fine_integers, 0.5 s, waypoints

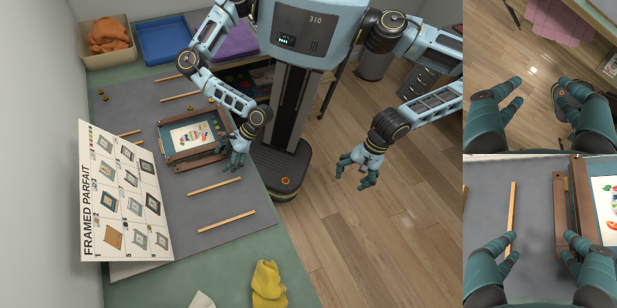R 478 -99 838, 44 -37 -82, -70 -71 -6, 70, tips 19 -43 131, 19 43 131, -19 43 131, -19 -43 131. L 403 314 904, 24 -4 -97, -17 -99 0, 55, tips 19 35 131, 19 -35 131, -19 -35 131, -19 35 131. Base. Camera 908 134 1636, -49 -24 -84, -43 90 -1
47843,-9853,83821,26127,-11008,8612,7019,1853,-4305,13131,1857,4334,13106,-1857,4283,13106,-1857,-4264,13087,40275,31383,90422,30856,-2568,3818,5472,1858,3549,13074,1857,-3543,13099,-1857,-3544,13100,-1857,3549,13084,0,0,0

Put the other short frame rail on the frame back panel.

47881,-9733,82861,26128,-10986,8488,7036,1854,-4270,13115,1857,4355,13128,-1857,4320,13104,-1857,-4299,13086,40264,31374,90431,30865,-2573,3819,5531,1858,3572,13076,1857,-3581,13101,-1857,-3582,13103,-1857,3587,13086,-3,-1,-2
